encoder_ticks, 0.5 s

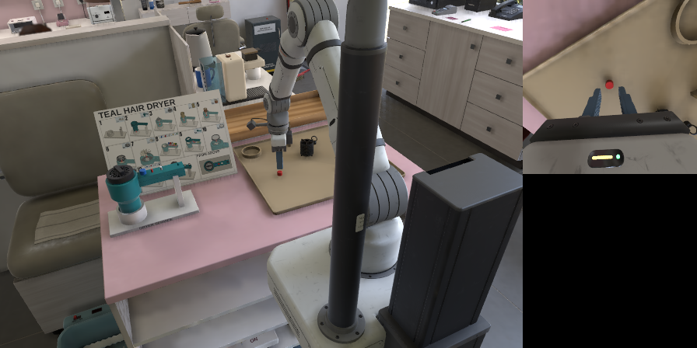R joints 2 39 107 0 35 -69, 578 -21 54, -1 0 -100, 92 -40 -1, 32. Torso joints 562. Base. Camera -456 427 771, 78 -28 -56, -38 -92 -6
2074,2487,3264,2048,2448,1266,32,562,0,0,2048

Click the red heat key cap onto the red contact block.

2072,2503,3264,2046,2431,1269,32,562,0,0,2048
